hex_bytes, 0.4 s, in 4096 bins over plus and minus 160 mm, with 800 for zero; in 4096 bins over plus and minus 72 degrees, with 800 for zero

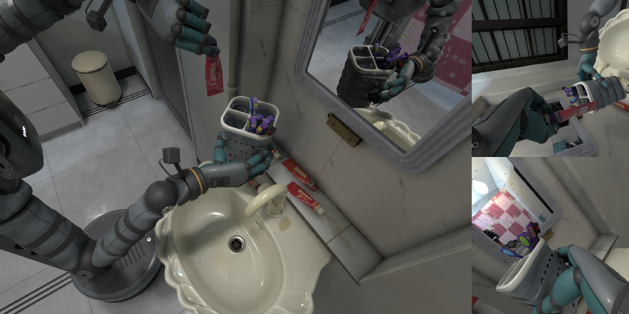R 37 464 350, 34 16 93, 94 -1 -34, 96, tips 15 -13 123, 20 107 123, 4 104 125, -13 103 122, -28 100 104. L -37 268 425, 80 56 23, -30 3 95, 6, tips 15 -33 124, 16 -62 125, 7 -45 65, -10 -43 58, -21 -41 53. Camera 1554, 3 83 55, 100 -3 0

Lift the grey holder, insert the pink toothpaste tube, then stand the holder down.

7EB55AA209368087D21528008008008008008008008008008008008008018277EE800800800800800800FFF800800800800800800800800800800800800800800800
